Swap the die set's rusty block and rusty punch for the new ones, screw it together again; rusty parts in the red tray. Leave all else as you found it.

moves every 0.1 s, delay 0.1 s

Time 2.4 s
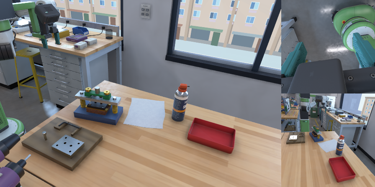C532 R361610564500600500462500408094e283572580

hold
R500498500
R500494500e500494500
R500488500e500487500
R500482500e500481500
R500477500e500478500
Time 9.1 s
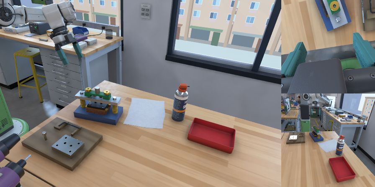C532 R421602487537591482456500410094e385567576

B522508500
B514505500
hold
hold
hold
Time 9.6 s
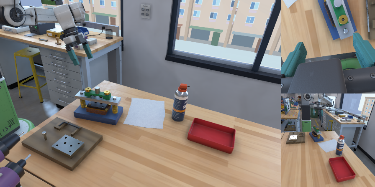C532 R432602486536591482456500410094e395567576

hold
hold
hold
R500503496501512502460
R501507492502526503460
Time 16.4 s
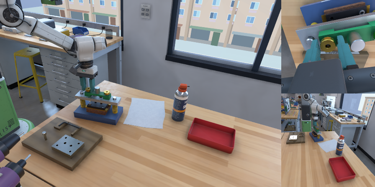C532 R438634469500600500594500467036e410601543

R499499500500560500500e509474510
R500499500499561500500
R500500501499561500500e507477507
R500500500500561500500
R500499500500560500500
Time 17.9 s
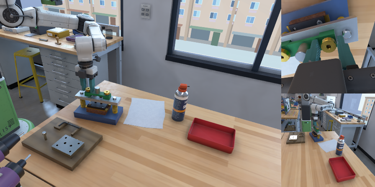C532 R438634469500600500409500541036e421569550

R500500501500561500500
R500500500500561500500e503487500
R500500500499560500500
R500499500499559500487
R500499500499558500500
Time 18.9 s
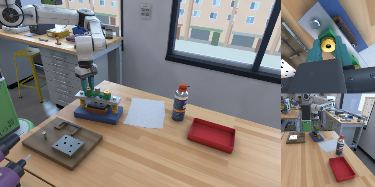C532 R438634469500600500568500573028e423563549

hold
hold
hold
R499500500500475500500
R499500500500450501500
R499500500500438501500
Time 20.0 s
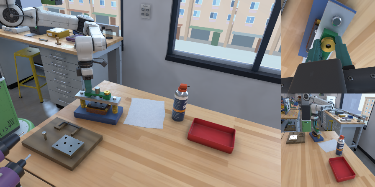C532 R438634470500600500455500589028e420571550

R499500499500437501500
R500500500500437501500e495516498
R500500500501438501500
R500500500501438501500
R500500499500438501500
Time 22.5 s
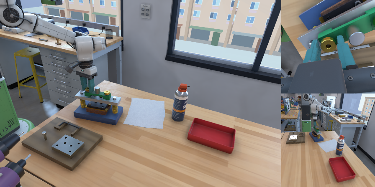C532 R438634469500600500580500440035e413593546

R500499501499562500500e507477507
R500500500500562500500
R500500500500562500500
R500500500500562500500e506480503
R500499500500562500500
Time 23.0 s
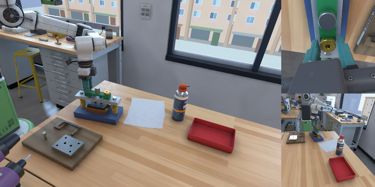C532 R438634469500600500482500402035e417582549

R500499500500562500500
R500500500499562500500e505482502
R500500500499561500500
R499499500500560500500e503490500
R499499500500560499500
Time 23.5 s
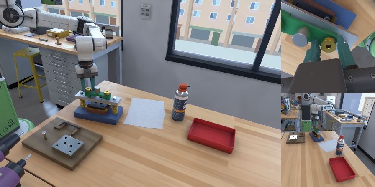C532 R438634469500600500404500473035e420572550

R500500500500561499500
R500500500500562500500
R500499500500562500500
R500499500499562500500e503486500
R500499500499562500500
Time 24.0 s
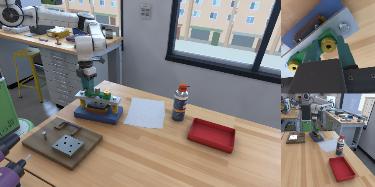C532 R438634469500600500425500566035e422567550

R500500500500561500500
R500500500500560500488
R499500500499560500500e500500499
R499500500499559500500
R500499500500544500500
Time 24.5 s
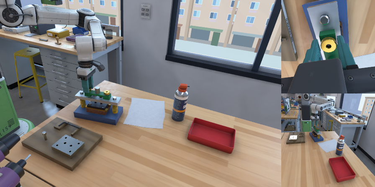C532 R438634469500600500535500594035e423563549

R500499500500522500500
hold
hold
R500499499500499499494
hold
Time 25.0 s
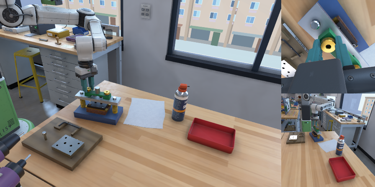C532 R438634470499600500569501573028e423562549

R500499500500500500500
hold
hold
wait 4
R500498499
hold
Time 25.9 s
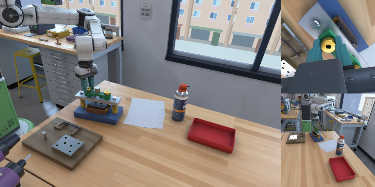C532 R438634469500600500569500573028e423562549

hold
R500498500500496500500
R500498500500475500500
R500498500500452500500
R500498500500441500500
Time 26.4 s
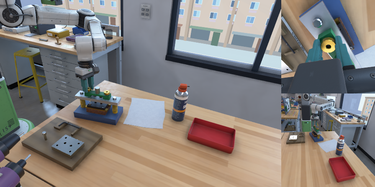C532 R438634469500600500550500587028e423563549

R500498500500438500500
R500498500500438500500
R500498500501438500500e498512498
R500498500501438501500
R500498500500438501500
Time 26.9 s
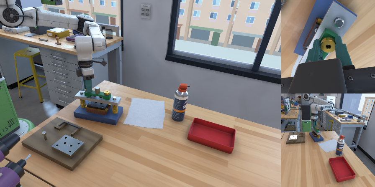C532 R438634469500600500445500583028e421571550

R500498500500437500500e496515499
R500498500501437500500
R500498500501438501500
R500498500500438501500e495517497
R500498500500438500500
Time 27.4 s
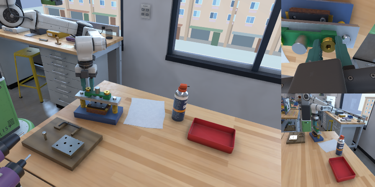C532 R438634469500600500401500486028e418579549

R499498500500438500500
R499498500500438501500e493519495
R499498500500438501500
R499498500500438501500
R499498500500437501500e493522492
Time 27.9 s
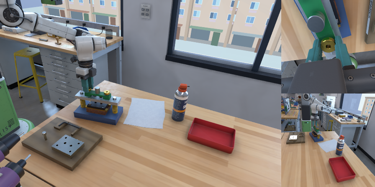C532 R438634469500600500469500405028e414589547

R499498499500438500500
R499498499500438500500
R499498500500438501500e490523488
R500498500500438501500
R500498500500438500500e494514491
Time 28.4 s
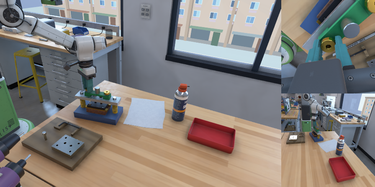C532 R438634469500600500564500423028e410602542

R500498499500442500510e499504497
R500498500500463500507
R500498500500485500500
hold
R500500499500504500500e504493504
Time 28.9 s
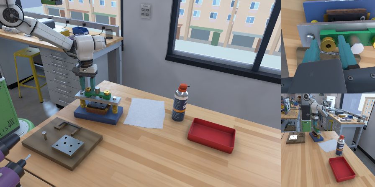C532 R438633469500600499600500491038e408606540

R500500499500524500500e515468517
R499500500500544500500e525439526
R499500501500555500500e524433524
R499500501500557500500e516452514
R500500501499558500500
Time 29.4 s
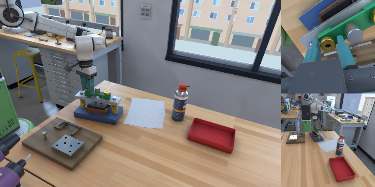C532 R438634469500600500575500434035e416586548

R500499500499557500500e505481504
R500499500500557500500
R499499500500557500500
R500500500500558500500e505484501
R500500500500558500500
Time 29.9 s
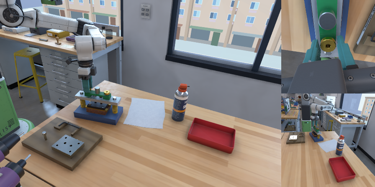C532 R438634469500600500482500402035e419575550

R500499500500557500500e502492501
R500499500500557500500
R499500500500557500500
R499500500500558500500
R500499500499558500500e503485501
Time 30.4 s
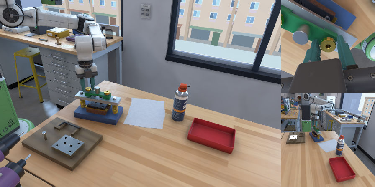C532 R438634469500600500410500455035e421570550

R500499500499557500500
R500500500500557499500
R500500500500557499500e503488499
R500500500500558500500e501497500
R500499500500558500500e499505500
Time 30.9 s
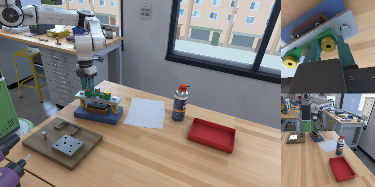C532 R438634469500600500422500563035e422563549

R500499500499557500500
R500499500499557500500
R500500500500557500500e500503499
R499500500500558500488
R499500500500558500500
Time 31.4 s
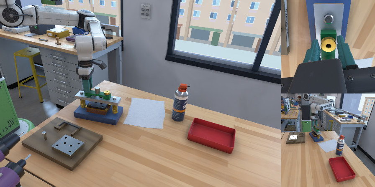C532 R438634469500600500514500599035e422564549

R500499501500554499500
R500500499499534500500
R500500499499513500500
hold
R500499500500500500493
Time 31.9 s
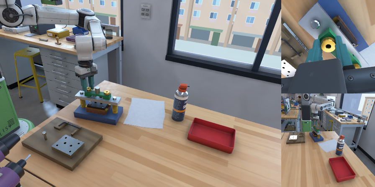C532 R438634469500600500569500572029e423562549

R500499500500500500504
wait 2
R500499499500475500500
R500499499500450500500
R500499499500438500500e497512501
R500499500500437500500
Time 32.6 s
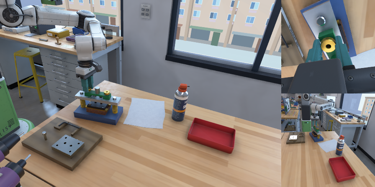C532 R438634469500600500531500595029e422565550

R500499500500437500500
R500499500500438500500e497512500
R500499500500438501500
R500499500500438501500
R500499500501438501500
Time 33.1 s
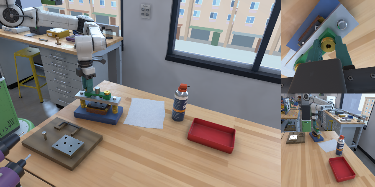C532 R438633469500600499428500569029e420571550

R500499500501438500500e496515499
R500499500501437500500
R500499500500437501500
R500499500500438501500e494519497
R499499500500438500500
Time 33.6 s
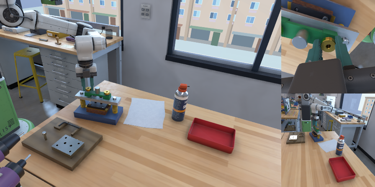C532 R438633469500600500406500465029e418581549

R499499500500438500500e494518496
R499499500500438501500
R499499500500438501500
R499499500500438501500e492522492
R499499500500438500500
